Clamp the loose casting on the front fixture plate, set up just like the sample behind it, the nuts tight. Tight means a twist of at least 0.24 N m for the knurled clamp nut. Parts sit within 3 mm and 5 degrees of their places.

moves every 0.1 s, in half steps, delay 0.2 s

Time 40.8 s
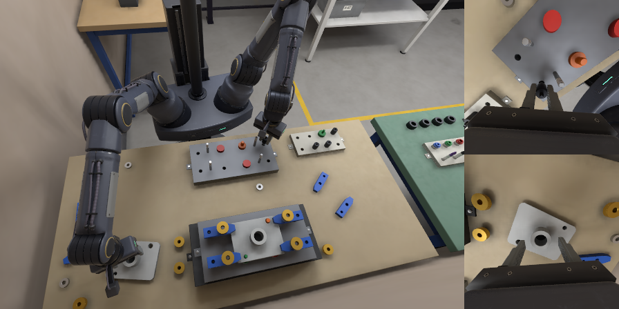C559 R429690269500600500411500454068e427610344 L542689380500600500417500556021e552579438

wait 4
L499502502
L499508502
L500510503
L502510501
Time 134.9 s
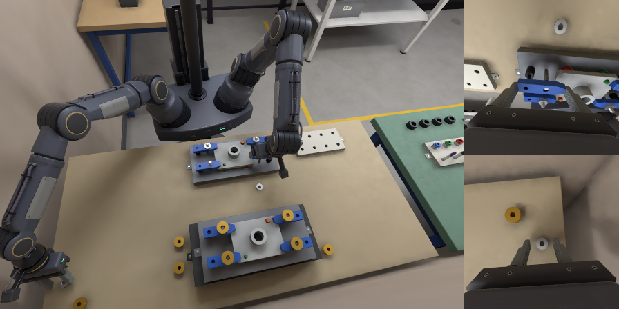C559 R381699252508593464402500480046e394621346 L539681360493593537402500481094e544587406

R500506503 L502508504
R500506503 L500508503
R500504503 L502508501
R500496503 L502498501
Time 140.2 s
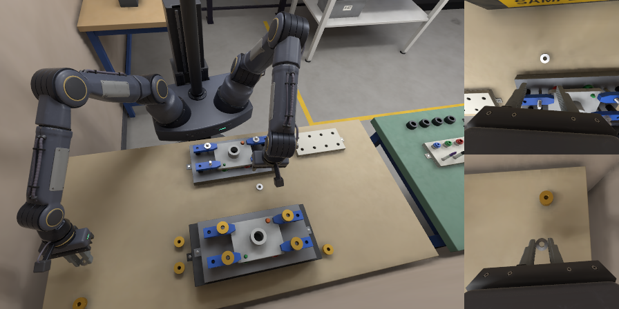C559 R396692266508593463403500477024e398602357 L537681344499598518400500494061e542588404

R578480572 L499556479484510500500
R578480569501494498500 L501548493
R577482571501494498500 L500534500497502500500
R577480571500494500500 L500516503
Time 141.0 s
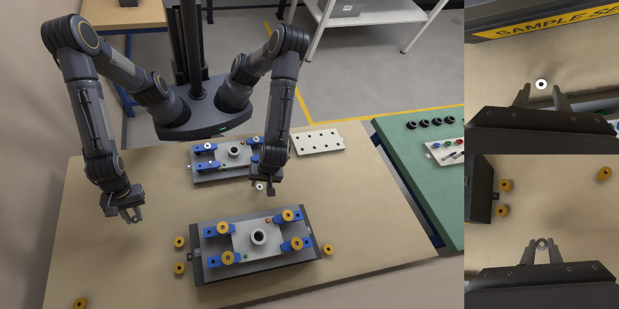C559 R432684298512593464405500469024e407584379 L536697334500600500400500507046e543593398

R575482569503496500500
R575482569503494500500
R575482569500494500500
R577480571500494500500
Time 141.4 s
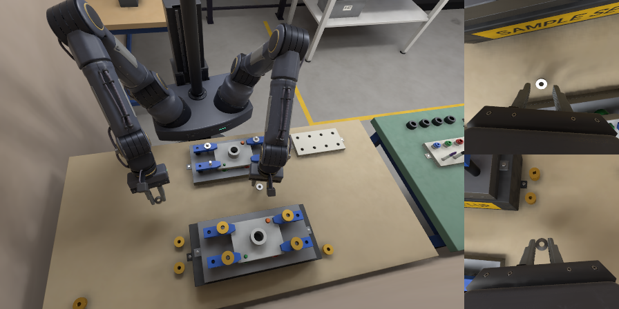C559 R447681311513593465406500466024e410579387 L536697334500600500400500507046e543593398

R578480572500494500500
R577482571500494500500
R575484569501494498500
R577486571501494498500
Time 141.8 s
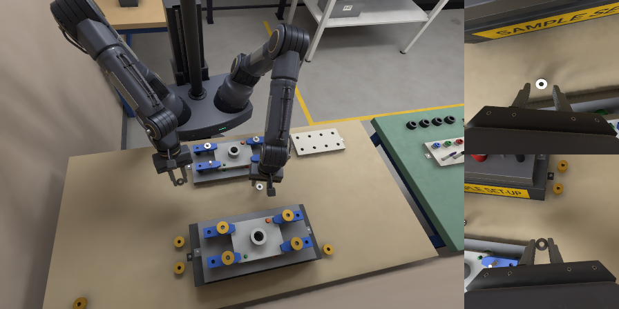C559 R466676328514593465408499461024e411578393 L536696334500600500400500507046e543593398

R575488569500494500500
R564496561500496500500
R552506550501496498500
R531516531
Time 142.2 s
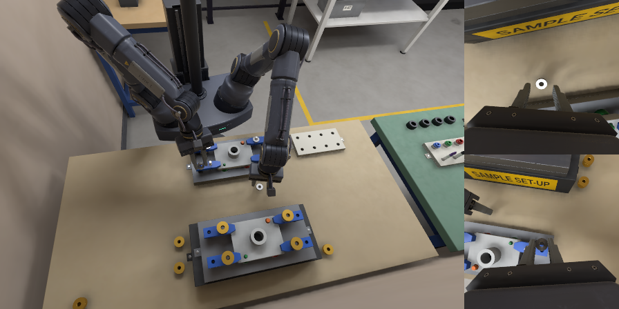C559 R483674343516593466410500457024e415577394 L536697334500600500400500507046e543593398

R516520516
R503514505500500500500
hold
hold
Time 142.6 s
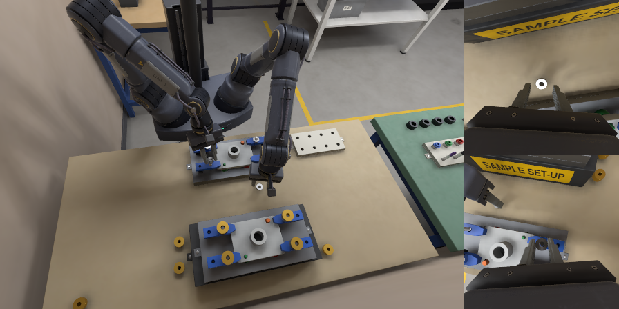C559 R489677348516593467410500456024e420576392 L536697334500600500400500507046e543593398

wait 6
R499500502 L497498500
hold
hold
hold
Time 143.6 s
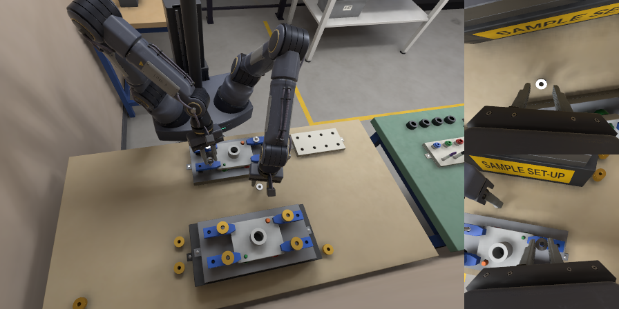C559 R489677348516593467410500456024e421576392 L536696334500600500400500507046e543593398

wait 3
R499500502
L502500504
R497502503 L503502503
R497506503 L502506501
R499510502 L499508502
R500510503 L500510503
R500508503 L500508503
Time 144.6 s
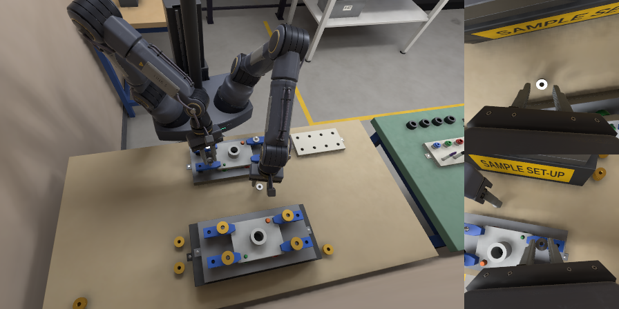C559 R488678348516593467410500456024e421576391 L537697334500600500400500507046e543593398

R499510502 L499508502
R499510502 L499508502
R499510502 L499510502
R499508502 L499508502
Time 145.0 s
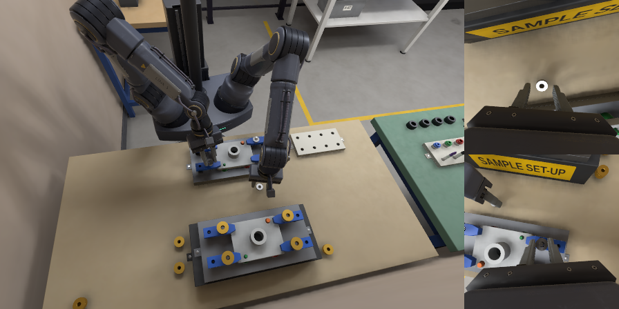C559 R488681348516593467410500456024e423577391 L537699334500600500400500507046e543594397

R499508502 L499508502
R499510502 L500508503
R499510502 L500508503
R499506502 L499506502
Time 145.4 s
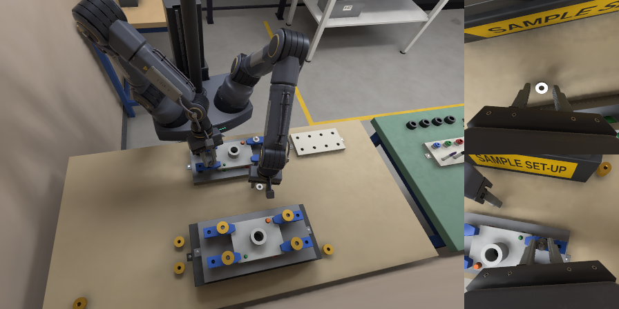C559 R488683348516593467410500456024e424577390 L536702334500600500400500507046e543595396

R499498502 L499498502
hold
hold
hold
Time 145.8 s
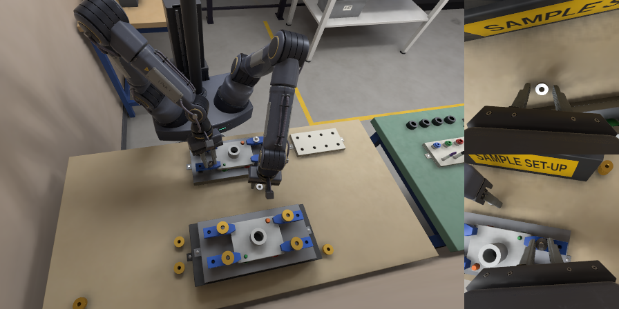C559 R488684348516593467410500456024e425577389 L537703334500600500400500507046e543595395

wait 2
R499498502500500500514 L499500502
L500502500498498499460
L499502502498498499460
L499500502500500500460
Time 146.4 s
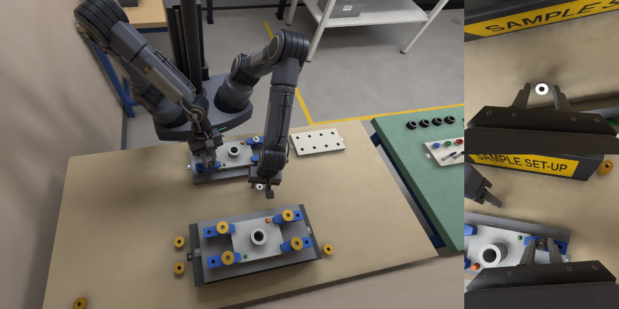C559 R488684348516593467410500456024e425577389 L537703334500600500400500507046e543595395

R500500503
L499498502500500500460
L499498502
hold
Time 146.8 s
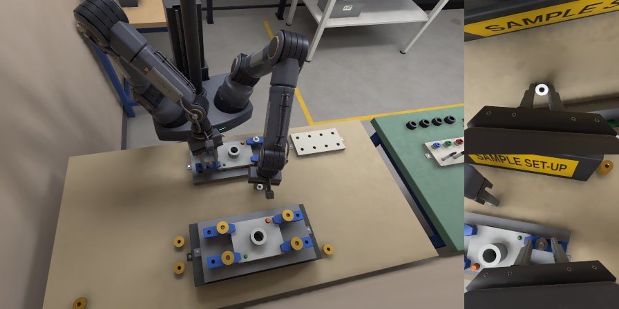C559 R488684348516593467410500456038e425577389 L537703334500600500400500507025e543595395

hold
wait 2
R498478496 L499482504
R496460486500498500516 L500462510
R487458459502488501500 L499442523
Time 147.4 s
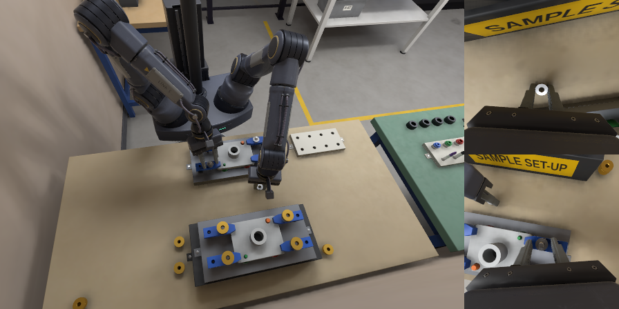C559 R488684348516593467410500456038e425577389 L537703334500600500400500507024e542595395

R482464428503480503500 L499430538
R478476407505474504500 L499424551
R476490403505474504500 L499428558
R474496399505474504500 L499430564
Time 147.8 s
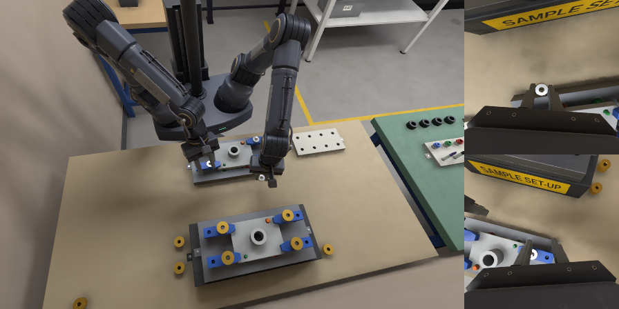C559 R486676339518593469414500449038e419577389 L537692339500600499400500506024e543589404

R476498400505472504500 L498438566
R478500401502472504500 L499466558
R474500399502474504500 L501492550
R474500399502474504500 L500510531
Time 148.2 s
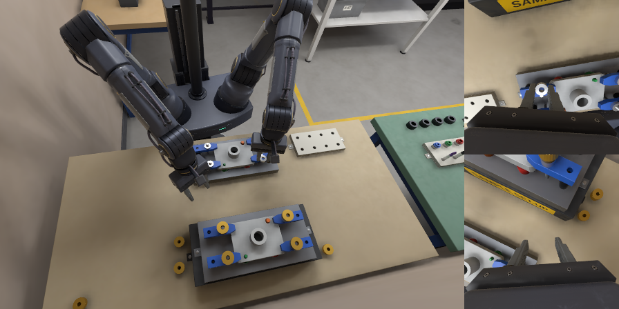C559 R480675314521595479428500431054e419582378 L536676353500600499400500507024e545581421

R474500399502472504500 L500516513
R474500399502472504500 L500512503
R474500399503474505500
R476506403501474506500 L499498502
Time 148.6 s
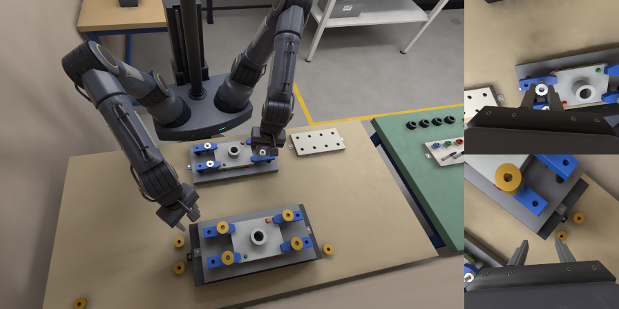C559 R475675295522596484441500419054e420590364 L537678358500600500400500507024e545579426

R476516403501474506500
R477536414501476506500
R482556431500480503500
R489566460499488502500
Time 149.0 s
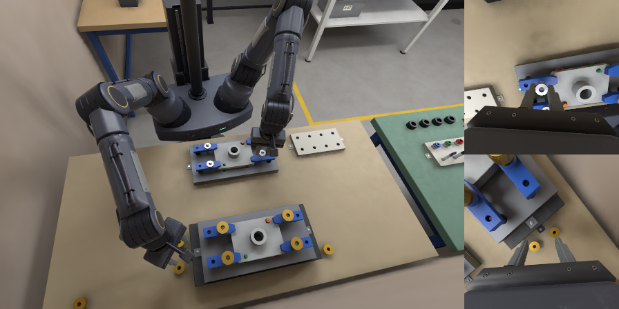C559 R469678270520598492461500408054e425606347 L536678358500600500400500507024e545579426

R494568485
R498550499
R500534503
R502514501
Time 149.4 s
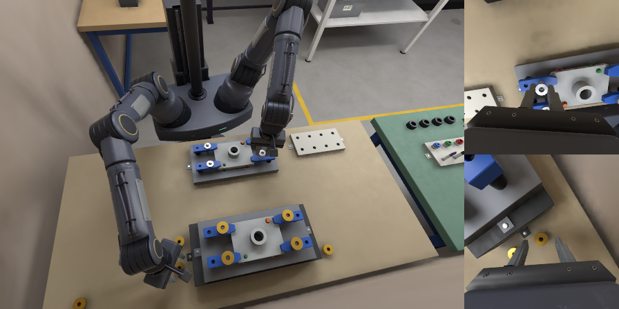C559 R467693262519598494468500405054e428621338 L536678358500600500400500507024e545579426

hold
hold
hold
hold
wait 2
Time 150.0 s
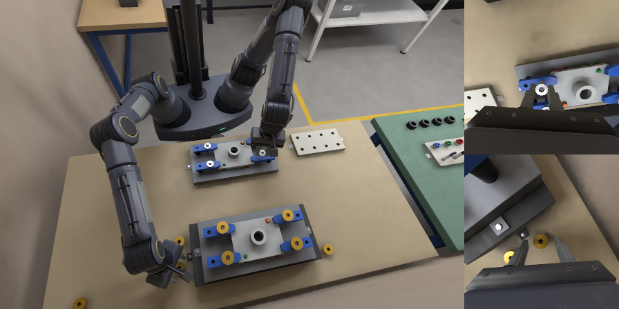C559 R467696262519598493468500405054e428622338 L536678358500600500400500507024e545579426

R500498503 L500500503
R503500505
R503502505 L500502503
R502504504 L500506503
R500508503 L499510502
R499510502 L499510502
R499510502 L500510503
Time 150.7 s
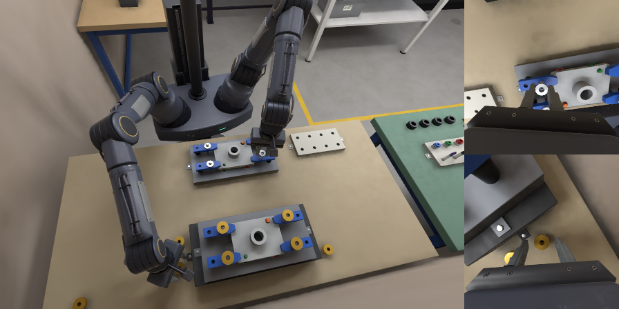C559 R468696263519598493468500405054e428622338 L537679358500600500400500507024e545580425

R500508503 L500510503
R500508503 L500510503
R499508502 L500508503
R499508502 L500508503
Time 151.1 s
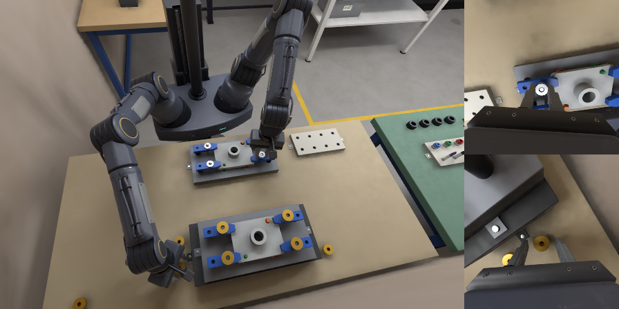C559 R468699262519598493468500405054e428623337 L536682358500600500400500507024e545580424

R500506503 L500510503
R500504503 L500510500
R500502503 L500510500
L500506503
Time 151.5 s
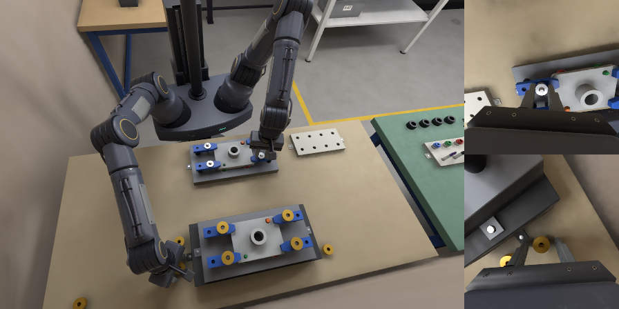C559 R468701262519598493468500405054e428624337 L536684359500600500400500507024e545580423

L500498503
hold
hold
hold
hold
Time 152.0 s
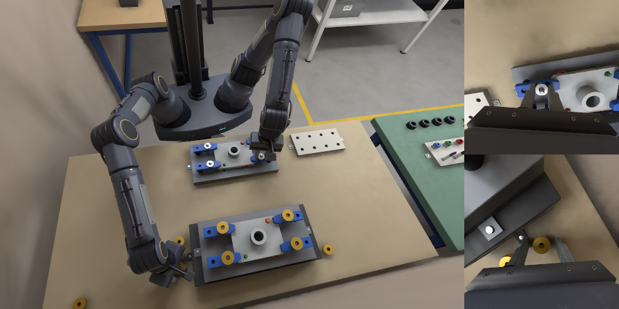C559 R468702262519598493468500405054e428624337 L537685358500600500400500507024e545581422

hold
R500498503500500500460 L500500503500500500513
R500498503500500500460
R499498502500500500460
hold
R500498503500500500460
R500498503500500500462
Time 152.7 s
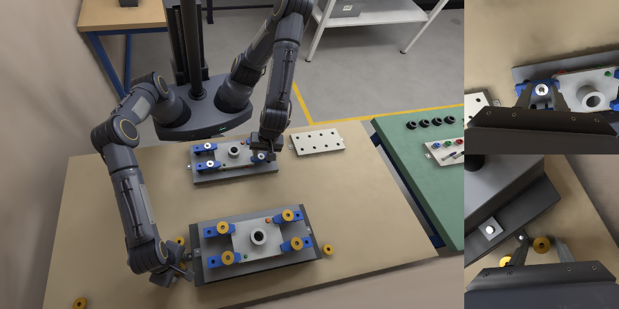C559 R468701262519598493468500405053e428624337 L537685358500600500400500507037e545581422

hold
hold
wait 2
R500476503 L503478500
R502452504 L508460494499500502517
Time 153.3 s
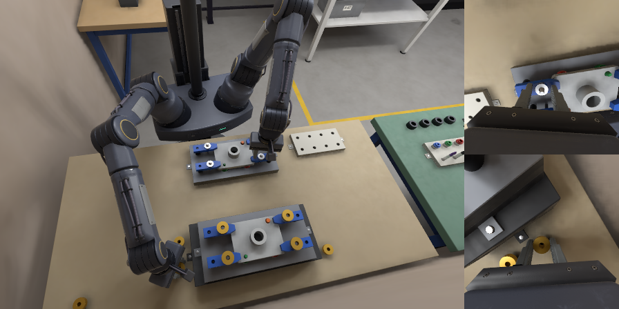C559 R468701262519598494468500405033e428624337 L537685358500600500400500507037e545581422

R503424513500502500500 L530454473493498502500
R506410528500504500500 L555460452487498500500
R511416553500510500500 L568470437484498500500
R518434579500516500500 L573484428484496500500
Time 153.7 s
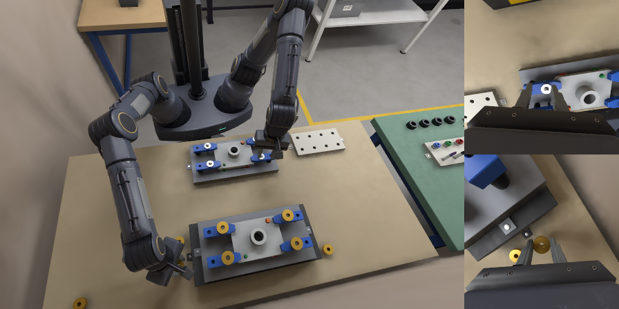C559 R468692263519598494467500406033e428620339 L539679355499600498400499506037e546580424

R520454592500518500500 L572494425484496500500
R523466602500518500500 L572498422482496500500
R523474604502516501500 L569500419482496500500
R523476607502516501500 L564500416482496500500
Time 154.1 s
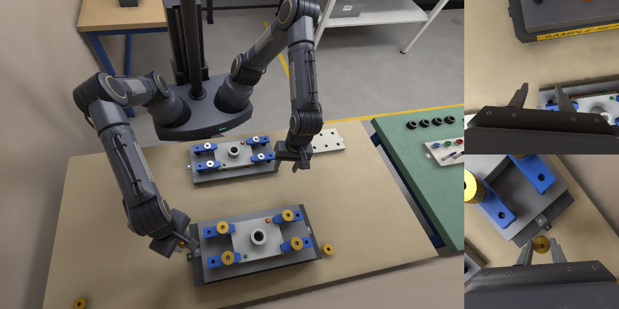C559 R472677281518598490456499410033e424602351 L557674338499599485400500503054e550583419

R525478606501518498500 L560500415483496499500
R525478606501518498500 L558498413481496498500
R523478604502518501500 L555498411480496499500
R523478604502518501500 L553500407482496500500
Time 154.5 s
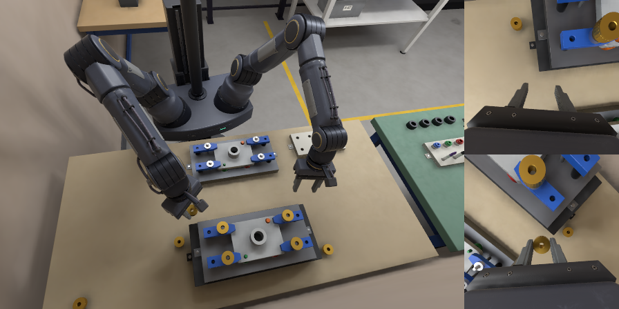C559 R478672304517598488444500417033e421588366 L571675319499596473400500500054e555590409

R523478604500516500500 L549500406483496499500
R523480604500516500500 L545500405481496498500
R523486604503518500500 L542506405481496498500
R523498602503516500500 L539518405483496499500
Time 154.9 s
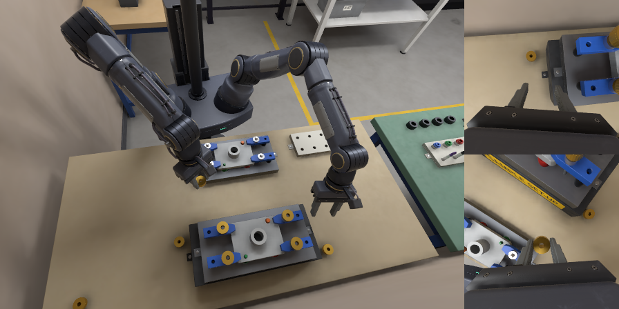C559 R483668326515598486434499425033e419581380 L583675298501592461400500498054e559602396

R518518585500514500500 L531540415483496499500
R514534561500510500500 L525560432484496500500
R508536535 L512568460490498500500
R501528514500502500500 L501564486
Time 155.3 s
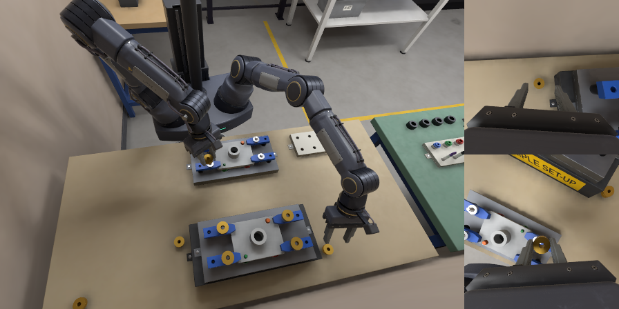C559 R487669344514598484426499433033e417578388 L590679281502588452400500495054e561621383

R498516506 L494548498
L496532502
L497516503
hold
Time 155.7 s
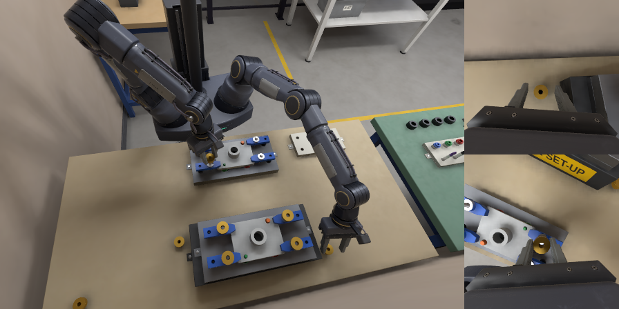C559 R488675349513598484424500434033e420578387 L592693276503585448400500494054e562631379

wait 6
R500500503 L499500504
R502504501 L501502506
R499506502 L500506503
R499508502 L499508502
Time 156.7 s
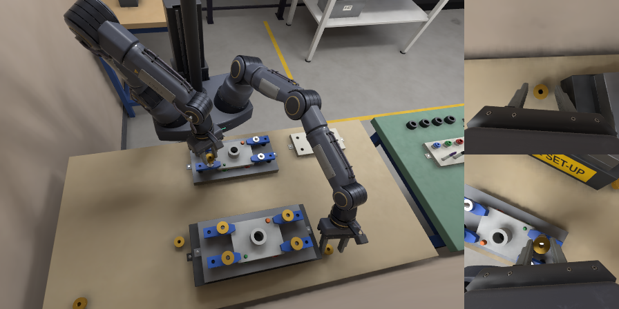C559 R488675349513598484424500434033e420578387 L592695276503585448400500494054e562631379

R499510502 L497508503
R499510502 L497506503
R499510502 L499506502
R499508502 L499508502
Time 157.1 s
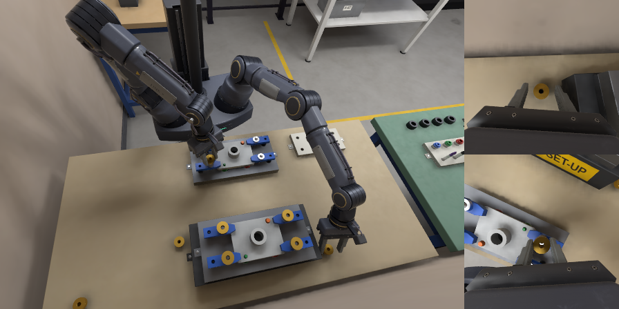C559 R489678349513598484425500434033e421578386 L592697276503585448400500494054e563632379

R499508502 L500508503
R499508502 L499508502
L499508502
R499498502 L499494502
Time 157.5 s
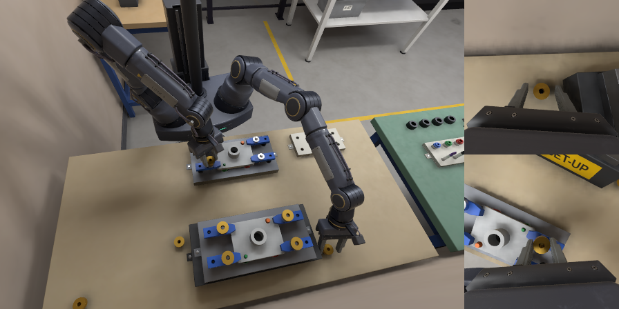C559 R489680349513598484424500434033e422578385 L592699276503585448400500494054e563633379

hold
hold
hold
hold
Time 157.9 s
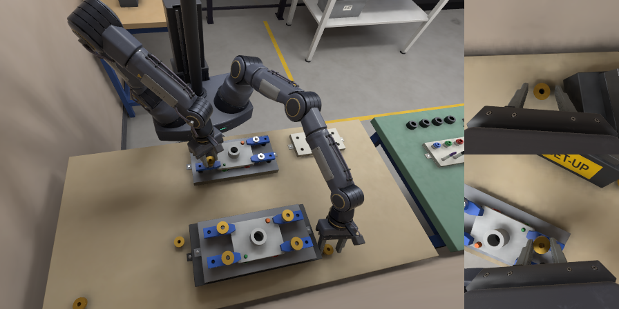C559 R489680349513598484424500435033e422578385 L592699276503585448400500494054e563633378

hold
R499498502500500500513 L497504503
L497508503498498499460
L500506503498498499460
L499500502500500500460
L499498502
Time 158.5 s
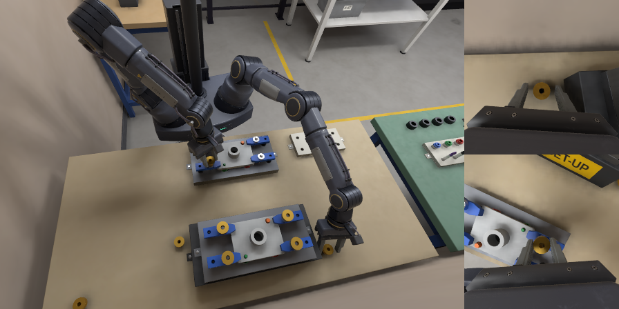C559 R489680349513598484424500435033e422578385 L592700276503585448400500494054e563633379

L499498502500500500460
L499498502498500499466
hold
L497498503500500500500
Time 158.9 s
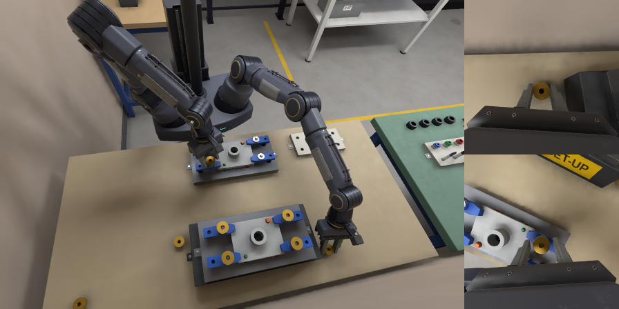C559 R489680349513598484424500435046e422578385 L592701276503585448400500494033e563633378

hold
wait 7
R499480502 L497478503
R494464495500500500508 L497454503
R473462473498504499500 L495426509
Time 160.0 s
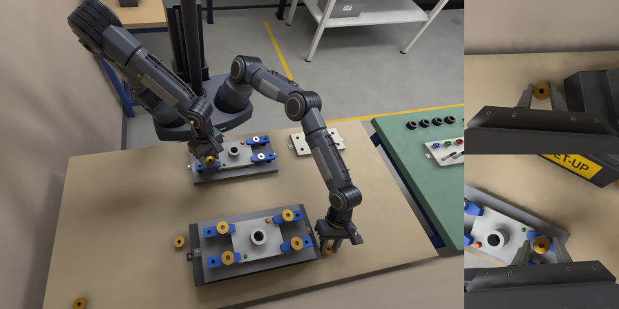C559 R489680349513598485424500435046e422578385 L592701276503585448400500494033e563633379

R450472444495508496500 L490412518
R439486426494510495500 L475418539500502500500
R432496418494510495500 L461432564
R432502418495512496500 L454452578500504500500
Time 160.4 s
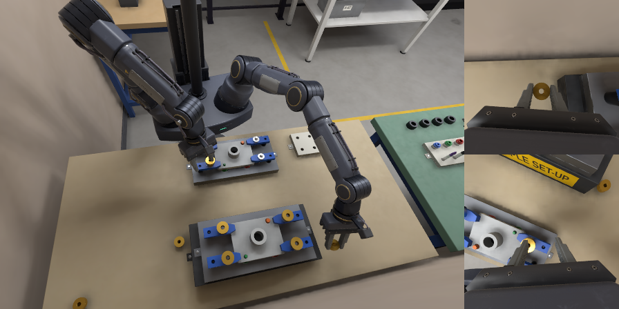C559 R481673340514597482422500437054e416578388 L590685279504585447400500494033e562624382

R431504417494512495500 L447466586
R431506414493512496500 L446478590502504501500
R429506416493512496500 L446482590502504501500
R429506416493512496500 L448484592
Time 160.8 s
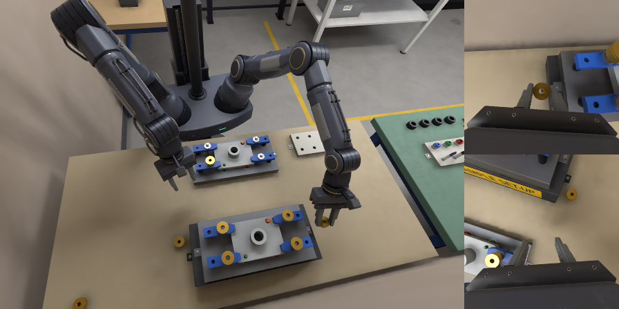C559 R469673324516596478418500443054e412579387 L582676293503585447400500496033e560602397

R431506417493512496500 L446484590500504500500
R432506418493510496500 L448484589
R434506417493510496500 L448484589502504501500
R434504417493512496500 L448484589502504501500
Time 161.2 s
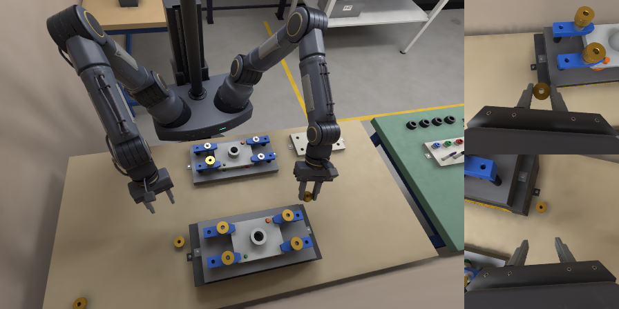C559 R451675303516594471412500452054e411581382 L569672315501585447400500499033e557588414

R431504417493512496500 L448484589
R431504417491512498500 L446484590500504500500
R431504417491512498500 L446484590
R432504416491512498500 L446484590503504500500
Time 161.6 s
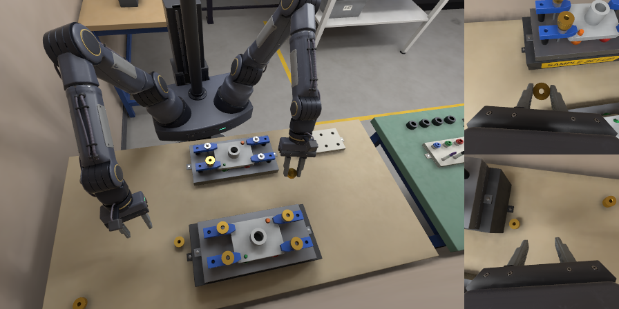C559 R438676287516593466409501458054e409586374 L559669332500585447400500500033e552580431

R431506417493512496500 L448484589503504500500
R431506417491512498500 L448484589500504500500
R431504417491512498500 L448486592
R435506418491512498500 L450496589502504501500
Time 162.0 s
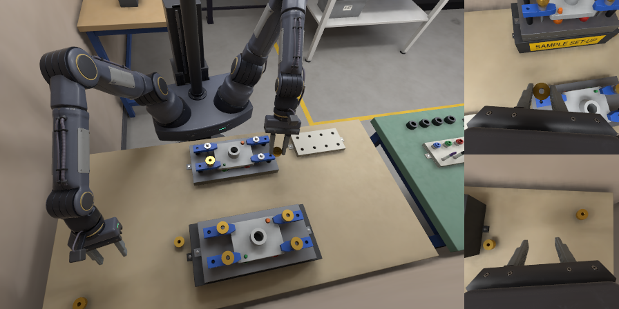C559 R421678266514590459405500467054e407593363 L546666354498585447400500504033e550578451

R435510418491510498500 L451510581
R437522422491510498500 L461528564
R440538428491512498500 L473540545500502500500
R458552447493510499500 L488538524
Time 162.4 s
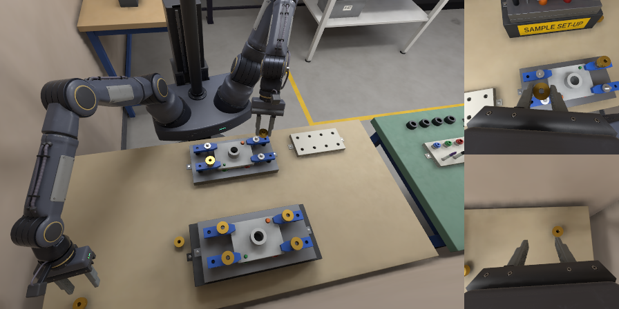C559 R408680250513588454403500474054e404606352 L536666371497585447400500506033e550581471

R477556471 L496528507
R490546487497502500500 L499516504
R498532496
R503514503
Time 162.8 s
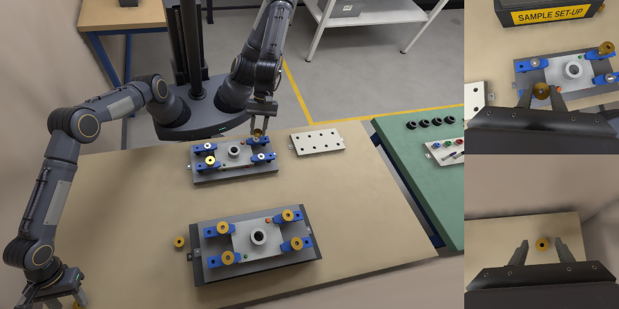C559 R398690238510586450402500480054e402621343 L532674377496585447400500507033e549581472

R502502504
L502498501
hold
hold
hold
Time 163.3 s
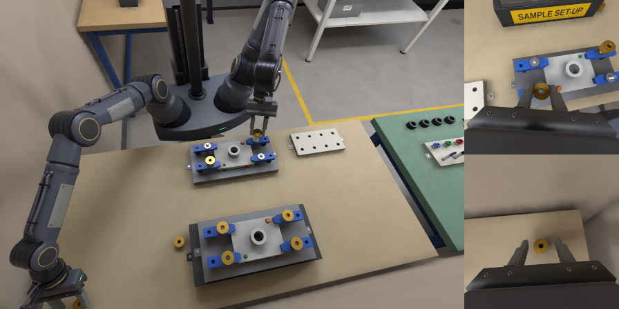C559 R397695237510585449402500481054e401623342 L532675377496585447400500507033e549581471

hold
hold
hold
L503500503
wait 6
R503498503
R505498504
R503500505 L500502503
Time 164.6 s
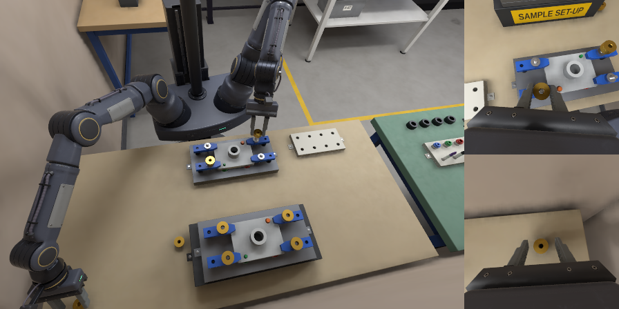C559 R397695237510585449402500481054e401623342 L533675377497585447400500507033e549581471

R502504504 L499506502
R500506503 L499510502
R502508501 L500510503
R502508501 L502510504
